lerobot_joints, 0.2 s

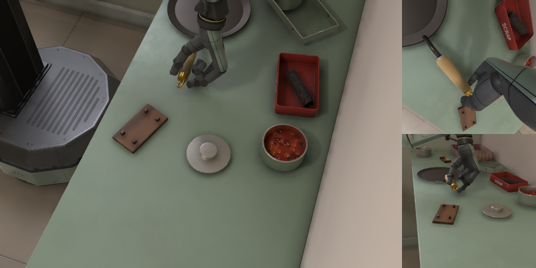R joints 9 45 64 -21 -105 -38, 673 -184 49, -56 -50 -66, 72 9 -68, 20, tips 19 29 148, 20 83 150, 8 52 83, -13 51 74. Torso joints 625. Camera 1010 -949 1122, -19 49 -85, 93 36 0
{"j1.pos": 8.8, "j2.pos": 44.6, "j3.pos": 64.1, "j4.pos": -20.5, "j5.pos": -105.4, "j6.pos": -38.4, "grip.pos": 17, "thumb_x.pos": 19.1, "thumb_y.pos": 28.8, "thumb_z.pos": 148.5, "index_x.pos": 19.8, "index_y.pos": 83.3, "index_z.pos": 150.1, "middle_x.pos": 8.4, "middle_y.pos": 51.9, "middle_z.pos": 83.2, "ring_x.pos": -13.4, "ring_y.pos": 50.6, "ring_z.pos": 73.6, "t1.pos": 625.2}

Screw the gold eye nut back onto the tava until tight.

{"j1.pos": 9.7, "j2.pos": 39.8, "j3.pos": 74.6, "j4.pos": -18.1, "j5.pos": -103.7, "j6.pos": -37.8, "grip.pos": 18, "thumb_x.pos": 19.2, "thumb_y.pos": 28.6, "thumb_z.pos": 148.5, "index_x.pos": 19.8, "index_y.pos": 83.3, "index_z.pos": 150.0, "middle_x.pos": 7.4, "middle_y.pos": 52.9, "middle_z.pos": 89.2, "ring_x.pos": -13.4, "ring_y.pos": 48.6, "ring_z.pos": 78.6, "t1.pos": 625.1}
